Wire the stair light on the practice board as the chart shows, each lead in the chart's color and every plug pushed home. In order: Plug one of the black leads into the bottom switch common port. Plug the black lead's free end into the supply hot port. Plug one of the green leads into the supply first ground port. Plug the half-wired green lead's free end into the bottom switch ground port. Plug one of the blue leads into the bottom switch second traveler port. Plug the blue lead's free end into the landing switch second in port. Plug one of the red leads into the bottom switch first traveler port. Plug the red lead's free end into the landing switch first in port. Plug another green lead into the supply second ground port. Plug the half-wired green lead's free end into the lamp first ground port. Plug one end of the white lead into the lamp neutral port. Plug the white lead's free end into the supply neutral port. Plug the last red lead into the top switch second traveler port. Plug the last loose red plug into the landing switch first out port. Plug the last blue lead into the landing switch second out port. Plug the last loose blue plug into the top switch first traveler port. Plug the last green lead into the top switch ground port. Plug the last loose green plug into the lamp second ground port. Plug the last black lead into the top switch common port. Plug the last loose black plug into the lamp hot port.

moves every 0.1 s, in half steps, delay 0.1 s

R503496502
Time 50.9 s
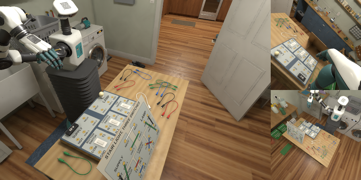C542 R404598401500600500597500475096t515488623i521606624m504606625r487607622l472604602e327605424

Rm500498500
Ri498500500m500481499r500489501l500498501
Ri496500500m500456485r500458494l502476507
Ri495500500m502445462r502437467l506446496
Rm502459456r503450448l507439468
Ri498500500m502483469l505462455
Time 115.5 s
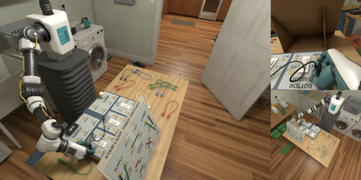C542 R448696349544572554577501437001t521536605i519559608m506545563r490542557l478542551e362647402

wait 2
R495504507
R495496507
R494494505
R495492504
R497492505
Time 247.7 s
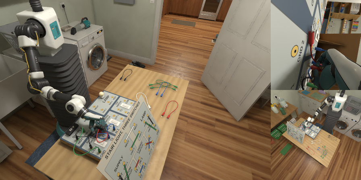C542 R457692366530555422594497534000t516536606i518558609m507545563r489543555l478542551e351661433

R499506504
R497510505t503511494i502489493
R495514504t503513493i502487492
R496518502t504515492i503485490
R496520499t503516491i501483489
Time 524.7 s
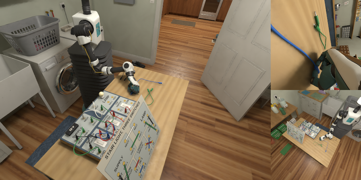C542 R501708467469578446586499449003t518534606i518561607m507543574r490540566l478539559e423693528

Rt500497500i500500501
Rt501504497i501495497m500500499r500500499l501501499
Rt502512493i503488493m500500497r500500497l501501498
Rt502517491i503484490l501501497
Rm500500497r500500497
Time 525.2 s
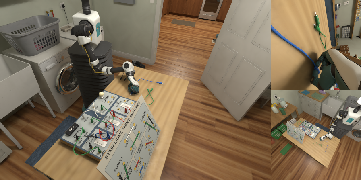C542 R501708467469578446586499449001t518535605i519559607m507543573r490540565l479539558e423693528

Rt502516491i501483490m500500497r500500497l501500498
Rm500500497l500500498
Rm500500497r500500497l500500498
Rt502517490m500500497l500500498
R497500501m500500497r500501497l500501498
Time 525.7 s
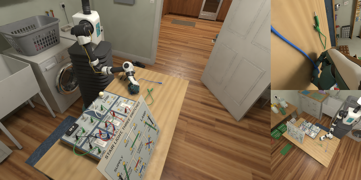C542 R501708467469578446586499449001t518535605i519559607m507543568r490540561l479540555e423693528

R499498502
R499492502m500501497r500501498l500501498
R499484502
R499472502500502500500t502515491i503485490r500501498l500501499
R501462506501504498500t501510494i501489493m500501498l500501499
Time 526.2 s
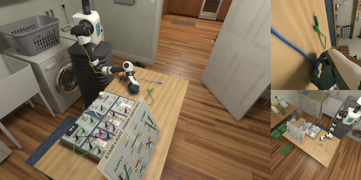C542 R501707467469578446586499449001t518535606i519558608m507544563r490541557l478541552e423693528

R504454508503506492500t501507497i502492496l500501499
R506448509503508488500i502492496m500501499r500501499
R508438513505512486500r500502499
R513428516505516482500t500507496m500500501
R515420520507520476500
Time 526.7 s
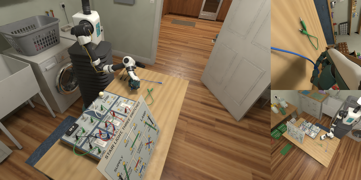C542 R502695469471582451582495443002t518535606i519558608m507545562r490543555l478542550e429691527

R517416521509524472500
R519412525513526467500
R521412529513530463500
R525410531513532460500
R525410531514534459500
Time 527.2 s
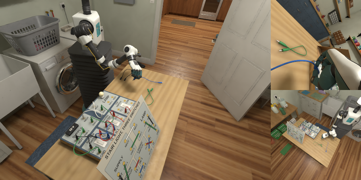C542 R508674475486593465563481425002t518535606i519558608m507545563r490543555l478542550e443685530

R525410534515536457500
R524412536515536457500
R524410536515536457500
R524412536515536457500
R525414534515534457500
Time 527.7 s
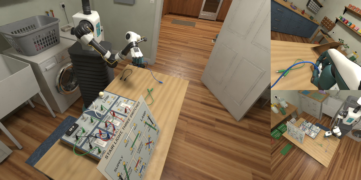C542 R516651484515596478526475407002t518535606i519558608m507545563r490543555l478542550e459674537

R524414536513534456500
R523416533515532457500
R525422531517524461500
R524428529516516462500
R525430527516508462500
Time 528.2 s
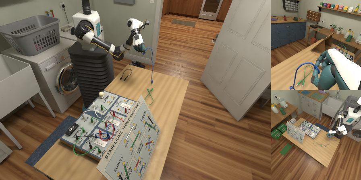C542 R524629493546587483489487401002t518535606i519558608m507545563r490543555l478542550e471659545

R525434527517498465500t502508496i501491495
R522436527515488467500t502507497i501492496
R519440525511480469500t501508496i501491495
R518442527508472471500t501507497i501492496
R514444529504462473500
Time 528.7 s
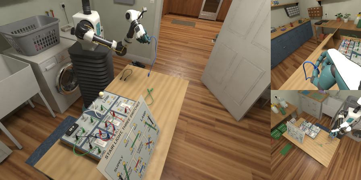C542 R532612500571570498492505400002t518535606i519558608m507545563r490543555l478542550e476650547

R507446532500454476500
R503448531497450476500t501508496i502492495
R500454532495454479500t501510495i502490494
R497456532494460481500t501512494i502488493
R496460531494466484500t501514492i502487491
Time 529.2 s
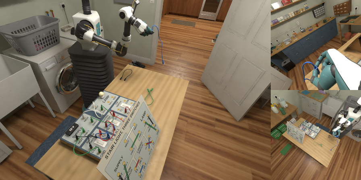C542 R535598509580553529532503405002t519535606i519558608m507545563r490543555l478542550e477648539

R494464530493470485500t501516491i503485490
R492470526493474488500t501515492i503486491
R493476522495480489500t501513493i502488492
R493480517496486492500t501508496i502492495m500500499
R494488513498492496500t501506497
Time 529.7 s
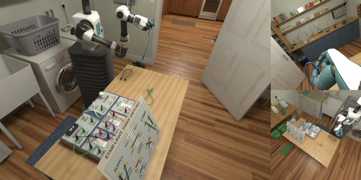C542 R534589516576546546555493417001t518535606i520558608m507545563r490543555l478542550e477647532

hold
Rm500500501
hold
hold
R498496503 B500499500
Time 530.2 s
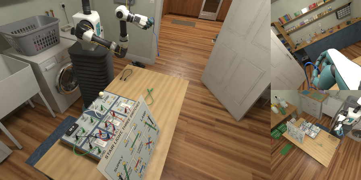C542 R533588517575545549558491419002t519535606i519557607m507545562r490543555l478542550e477647531

B499494498
B497486495
B496477492
B494469489
B493462486
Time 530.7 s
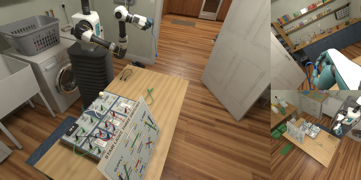C542 R531588512576545547557491418002t519535605i519557607m507545563r490543555l478542550e474647525

B492458484
B491455483
B490454483
B491454483
B492457483
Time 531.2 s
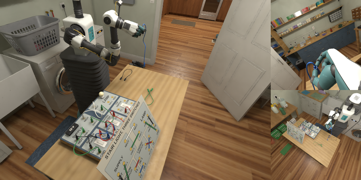C542 R517588481578545543552491415002t519535605i519557607m507545563r490543555l478542550e461647499

B492462485
B493467488
B495474491
B497482493
B499491496
